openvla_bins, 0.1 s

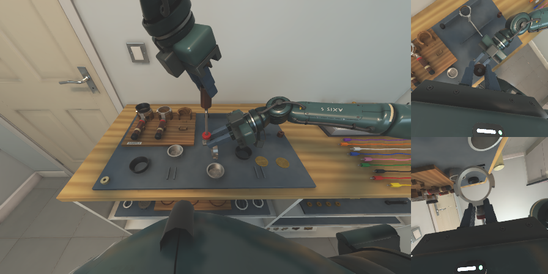R 15 11 425, -89 40 20, 15 69 -71, 20. L 3 -109 303, 38 39 84, 65 54 -54, 23. Base. Camera 457, 0 -72 -70

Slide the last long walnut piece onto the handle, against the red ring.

128 128 128 128 128 128 0 128 130 130 128 128 128 1 128 128 128
